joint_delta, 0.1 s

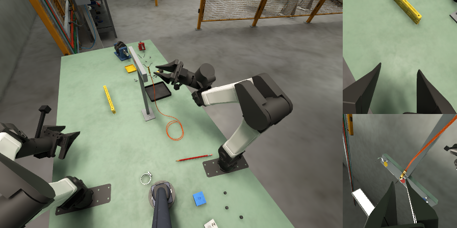R joints 16 -1 139 -75 41 -13, 425 -69 284, 35 88 31, -70 47 -54, 24. L joints -39 -24 141 45 56 113, 323 346 112, 55 -28 -79, -53 -85 -7, 75. Head -13 52. Camera -87 -17 638, 60 -14 -79, -22 -98 0

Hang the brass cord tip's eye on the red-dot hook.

R462460513505472527499
